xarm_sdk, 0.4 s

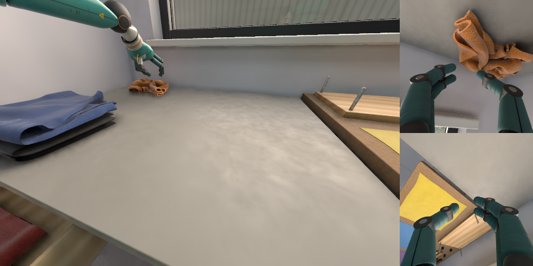R 431 -196 1015, 23 -1 -97, 71 69 16, 27, tips 0 -23 145, 12 21 147, -12 21 147. L 778 388 897, 71 6 -70, -23 96 -16, 38, tips 0 28 145, 12 -27 146, -12 -27 146. Base. Head 14 32. Camera 189 22 979, 83 21 -52, 25 -97 0
right.set_servo_cartesian([431.0, -195.6, 1014.6, 170.9, 9.5, 132.9])
right.set_gripper_position(180)
right.move_thumb(0.0, -22.5, 145.5)
right.move_index(11.5, 21.3, 146.6)
right.move_middle(-11.5, 21.1, 146.8)
left.set_servo_cartesian([777.7, 387.7, 897.1, -167.4, 44.0, -157.4])
left.set_gripper_position(253)
left.move_thumb(0.0, 27.8, 145.3)
left.move_index(11.5, -26.8, 146.3)
left.move_middle(-11.5, -26.8, 146.3)
base.move(0.0, 0.0, 0.0)
head.move(14.3, 31.5)

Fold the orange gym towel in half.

right.set_gripper_position(181)
right.move_thumb(0.0, -22.9, 146.3)
right.move_index(11.5, 21.1, 146.6)
right.move_middle(-11.5, 21.1, 146.9)
left.set_servo_cartesian([782.1, 389.0, 891.2, -167.4, 44.0, -157.4])
left.set_gripper_position(255)
left.move_thumb(0.0, 28.6, 145.7)
left.move_index(11.5, -26.6, 146.5)
left.move_middle(-11.5, -26.5, 146.5)
base.move(-0.1, 0.0, 0.0)
head.move(14.4, 31.5)
